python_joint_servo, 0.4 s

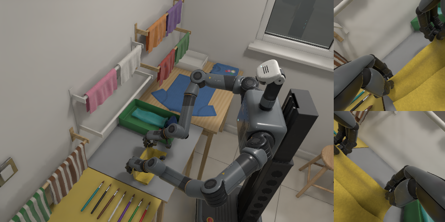R joints 79 36 -104 100 25 -72 117, 610 -3 66, 22 -4 -98, 96 -15 22, 0, tips 18 45 121, 25 60 125, 6 57 125, -13 52 121. L joints 61 64 -91 96 21 -19 72, 660 168 59, 20 -10 -98, -88 42 -22, 0, tips 19 -45 120, 25 -62 125, 6 -59 124, -13 -55 121. Torso joints 619. Base. Camera 465 1039 1346, 4 -73 -68, -99 -12 7
right.servo_j([1.376, 0.629, -1.816, 1.753, 0.428, -1.259, 2.048])
right.gripper.move(0.000)
right.move_thumb(0.018, 0.045, 0.121)
right.move_index(0.025, 0.060, 0.125)
right.move_middle(0.006, 0.057, 0.125)
right.move_ring(-0.013, 0.052, 0.121)
left.servo_j([1.069, 1.123, -1.583, 1.669, 0.358, -0.327, 1.261])
left.gripper.move(0.000)
left.move_thumb(0.019, -0.045, 0.120)
left.move_index(0.025, -0.062, 0.125)
left.move_middle(0.006, -0.059, 0.124)
left.move_ring(-0.013, -0.055, 0.121)
torso.move(0.619)
base.move(0.000, 0.000, 0.000)

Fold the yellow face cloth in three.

right.servo_j([1.366, 0.600, -1.881, 1.825, 0.251, -1.417, 2.176])
right.move_thumb(0.021, 0.068, 0.109)
right.move_index(0.023, 0.039, 0.116)
right.move_middle(0.006, 0.047, 0.120)
right.move_ring(-0.013, 0.051, 0.121)
left.servo_j([0.714, 1.137, -1.237, 1.706, -0.041, -0.291, 1.397])
left.move_thumb(0.021, -0.066, 0.109)
left.move_index(0.023, -0.042, 0.117)
left.move_middle(0.006, -0.050, 0.120)
torso.move(0.616)
